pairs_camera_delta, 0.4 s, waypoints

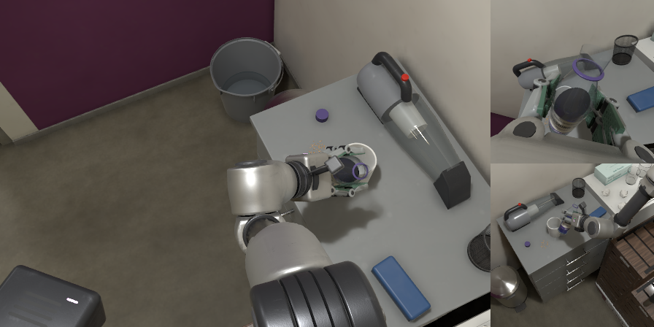R 201 11 986, 76 -10 64, 10 99 5, 54. Camera 1097, -4 -44 -90

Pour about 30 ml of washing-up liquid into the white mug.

position x=+8 y=-80 z=+53 rotation rx=+13.7 ry=-6.8 rz=+4.9 grip=-2
